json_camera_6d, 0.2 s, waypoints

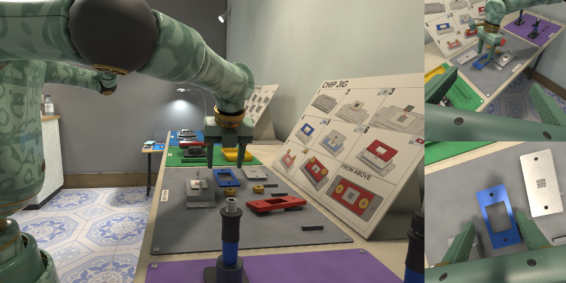R 31 53 654, -5 83 56, 100 0 8, 63. L -229 -204 747, 67 60 -43, -70 32 -64, 110. Camera 220, 2 -98 -18
{"right": {"position": [0.031, 0.053, 0.654], "rotation": [-0.062, -0.563, 0.824, 0.997, 0.003, 0.077], "gripper": 0.063}, "left": {"position": [-0.229, -0.204, 0.747], "rotation": [0.245, -0.735, -0.632, -0.696, 0.320, -0.642], "gripper": 0.110}}

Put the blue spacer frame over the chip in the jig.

{"right": {"position": [0.035, 0.058, 0.660], "rotation": [-0.135, -0.587, 0.798, 0.988, -0.017, 0.155], "gripper": 0.064}, "left": {"position": [-0.229, -0.204, 0.746], "rotation": [0.244, -0.735, -0.632, -0.697, 0.321, -0.642], "gripper": 0.110}}
